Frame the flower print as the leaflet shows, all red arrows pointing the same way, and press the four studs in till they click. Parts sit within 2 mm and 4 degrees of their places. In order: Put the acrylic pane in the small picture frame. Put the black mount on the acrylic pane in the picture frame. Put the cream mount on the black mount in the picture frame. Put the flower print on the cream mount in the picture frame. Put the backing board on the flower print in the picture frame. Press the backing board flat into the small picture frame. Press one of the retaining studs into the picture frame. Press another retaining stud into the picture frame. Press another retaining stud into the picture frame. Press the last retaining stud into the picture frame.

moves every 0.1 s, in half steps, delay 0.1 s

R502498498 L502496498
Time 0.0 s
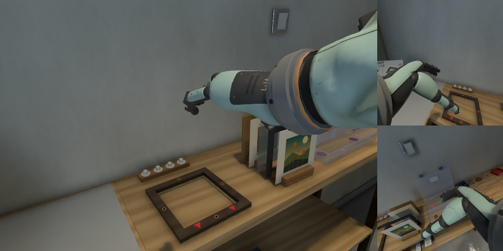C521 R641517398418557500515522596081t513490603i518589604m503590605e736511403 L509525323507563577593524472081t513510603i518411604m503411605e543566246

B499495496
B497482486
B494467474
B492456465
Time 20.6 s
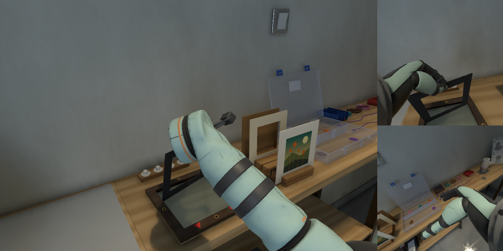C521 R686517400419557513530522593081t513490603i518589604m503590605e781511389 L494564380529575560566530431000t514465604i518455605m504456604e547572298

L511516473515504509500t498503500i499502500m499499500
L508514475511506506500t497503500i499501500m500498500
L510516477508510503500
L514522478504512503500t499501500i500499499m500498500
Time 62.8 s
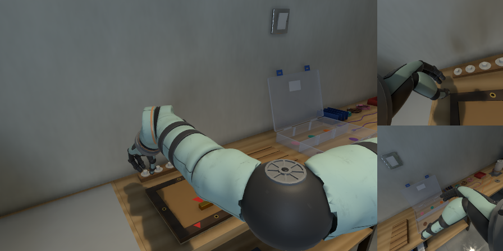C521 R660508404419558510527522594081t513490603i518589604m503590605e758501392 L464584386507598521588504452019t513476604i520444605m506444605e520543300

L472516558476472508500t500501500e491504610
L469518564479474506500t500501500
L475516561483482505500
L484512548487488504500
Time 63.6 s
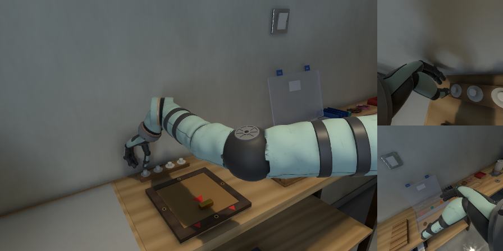C521 R661508404419558510527522594081t513490603i518589604m503590605e758501392 L455591404500600500596500472018t513476604i520446605m506446605e520547335

hold
hold
Le503510507
Le506524513
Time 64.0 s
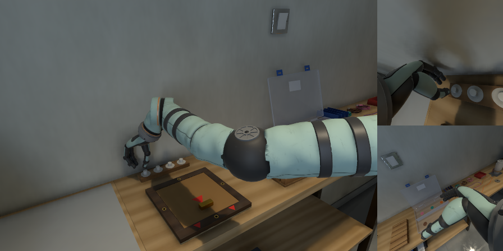C521 R660508404419558510527522594081t513490603i518589604m503590605e758501392 L455591404500600500596500472018t513476604i520446605m506446605e520547335

Le511534516
L502496498e515538519
Le517538521
Le515530519
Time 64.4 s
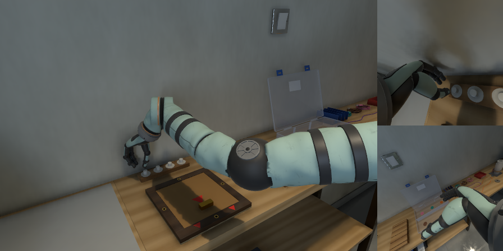C521 R660508404419558510527522594081t513490603i518589604m503590605e759500392 L455590404500600500596500472018t513476604i520446605m506446605e522553337

hold
hold
L505496497
L516506499500498502500
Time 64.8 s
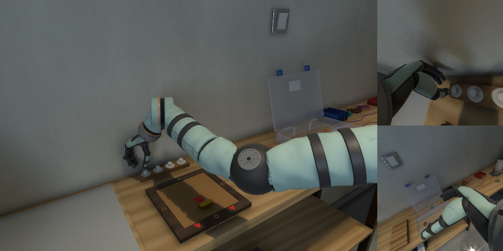C521 R660508404419558510527522594081t513490603i518589604m503590605e758501392 L455591404500600500596500472018t513476604i520446605m506446605e524557339

L526514502
L520518501
L510518500t500498500i500502500m500502500
L504512499t500495500i500504500m500504500
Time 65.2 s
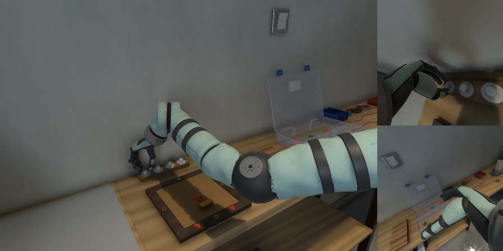C521 R661508404419558510527522594081t513490603i518589604m503590605e758501392 L459595404499600500596501473018t513476604i520446605m506446605e525560337

L504504499
L504500499t500496500i500504500m500504500
L503500496t500496500i500504500m500504500
L503502496t500496500i500504500m500504500
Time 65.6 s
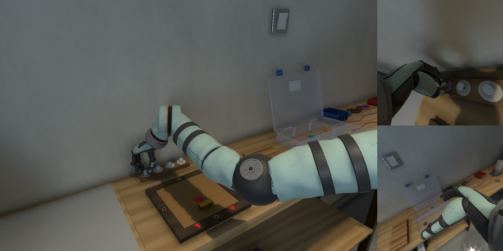C521 R660508404419558510527522594081t513490603i518589604m503590605e758501392 L459596404499600500596501473009t513472604i520449605m506450605e525561337

L502502498t500501500i500499500
Lt500496498i499502499m500501499
L502502498t501492497i499504498m499502498
Lt501489496i499506498m499504498
Lt501490497
hold
